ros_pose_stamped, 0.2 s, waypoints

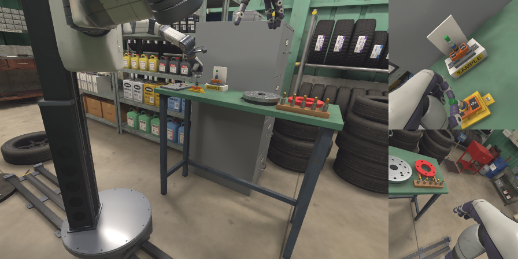R 556 -286 1214, 0 0 -100, 100 0 0, 96, tips 15 -12 123, 21 106 124, 4 106 125, -13 107 122, -28 104 102. L 537 327 961, 0 0 -100, -70 -71 0, 2, tips 18 -34 106, 19 -57 108, 7 -44 67, -10 -40 59, -21 -40 54. Base. Camera 230 -903 1129, 22 90 -38, 97 -22 5
right_pose: {position: {x: 0.5558, y: -0.2856, z: 1.2139}, orientation: {x: -0.707, y: -0.707, z: 0.000, w: 0.001}}
right_gripper: {position: 0.0960}
right_thumb: {thumb_x: 0.0149, thumb_y: -0.0120, thumb_z: 0.1231}
right_index: {index_x: 0.0211, index_y: 0.1057, index_z: 0.1242}
right_middle: {middle_x: 0.0039, middle_y: 0.1063, middle_z: 0.1253}
right_ring: {ring_x: -0.0125, ring_y: 0.1067, ring_z: 0.1216}
right_little: {little_x: -0.0281, little_y: 0.1044, little_z: 0.1022}
left_pose: {position: {x: 0.5369, y: 0.3274, z: 0.9608}, orientation: {x: 0.925, y: -0.381, z: 0.000, w: 0.001}}
left_gripper: {position: 0.0019}
left_thumb: {thumb_x: 0.0180, thumb_y: -0.0336, thumb_z: 0.1063}
left_index: {index_x: 0.0187, index_y: -0.0573, index_z: 0.1075}
left_middle: {middle_x: 0.0067, middle_y: -0.0437, middle_z: 0.0670}
left_ring: {ring_x: -0.0095, ring_y: -0.0401, ring_z: 0.0593}
left_little: {little_x: -0.0212, little_y: -0.0401, little_z: 0.0537}
base: {forward: 0.0000, left: 0.0000, turn_left: 0.000}

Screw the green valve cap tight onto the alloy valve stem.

right_pose: {position: {x: 0.5557, y: -0.2855, z: 1.2139}, orientation: {x: -0.707, y: -0.707, z: 0.000, w: 0.000}}
left_pose: {position: {x: 0.5383, y: 0.3279, z: 0.9610}, orientation: {x: 0.795, y: -0.607, z: -0.001, w: 0.001}}
left_gripper: {position: 0.0000}
left_thumb: {thumb_x: 0.0179, thumb_y: -0.0371, thumb_z: 0.1047}
left_index: {index_x: 0.0196, index_y: -0.0524, index_z: 0.1056}
left_middle: {middle_x: 0.0067, middle_y: -0.0437, middle_z: 0.0640}
left_ring: {ring_x: -0.0096, ring_y: -0.0411, ring_z: 0.0577}
left_little: {little_x: -0.0210, little_y: -0.0406, little_z: 0.0523}
